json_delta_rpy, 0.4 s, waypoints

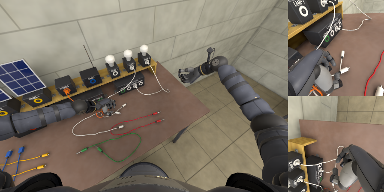R 652 -207 187, 21 94 -25, 27 -31 -91, 7, tips 17 31 106, 18 63 108, 7 44 74, -10 40 66, -21 39 60. L 485 196 25, -10 -41 -91, -97 24 0, 10, tips 17 -29 107, 18 -65 108, 6 -43 74, -10 -40 66, -22 -39 60. Base. Head 0 53. Camera 125 0 655, 61 0 -80, 0 -100 0

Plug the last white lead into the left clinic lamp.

{"right": {"position": {"x": 0.0, "y": -0.1, "z": 0.1}, "rotation": {"roll": 0.1, "pitch": 0.0, "yaw": 0.1}, "thumb": {"thumb_x": 0.1, "thumb_y": -0.1, "thumb_z": 0.0}, "index": {"index_x": -0.1, "index_y": -0.2, "index_z": 0.0}, "middle": {"middle_x": 0.0, "middle_y": 0.0, "middle_z": -0.5}, "ring": {"ring_x": -0.1, "ring_y": -0.1, "ring_z": 0.0}, "little": {"little_x": 0.4, "little_y": -0.2, "little_z": 0.3}}, "left": {"position": {"x": -4.0, "y": -13.6, "z": -25.0}, "rotation": {"roll": 0.0, "pitch": 0.1, "yaw": 3.9}, "thumb": {"thumb_x": 0.0, "thumb_y": 0.2, "thumb_z": 0.0}, "index": {"index_x": 0.0, "index_y": 0.0, "index_z": -0.1}, "middle": {"middle_x": 0.0, "middle_y": 0.0, "middle_z": -0.1}, "ring": {"ring_x": -0.1, "ring_y": 0.0, "ring_z": -0.2}, "little": {"little_x": 0.4, "little_y": -0.5, "little_z": -0.3}}}
